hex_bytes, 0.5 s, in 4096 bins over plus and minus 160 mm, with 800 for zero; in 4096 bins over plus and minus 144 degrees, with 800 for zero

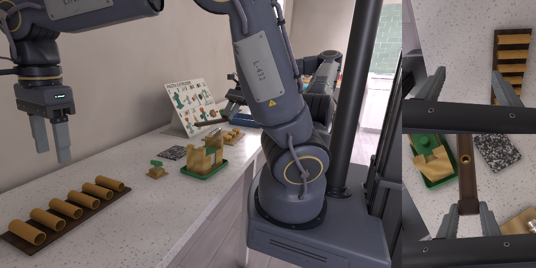R 120 271 1090, -48 81 -34, -57 0 82, 29. L -272 179 440, 0 100 -1, -82 0 57, 68. Base. Camera 432, 0 31 95, 100 -1 0

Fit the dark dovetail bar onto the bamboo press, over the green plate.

5B57548848927FE738FFF800800800800800800627800800800
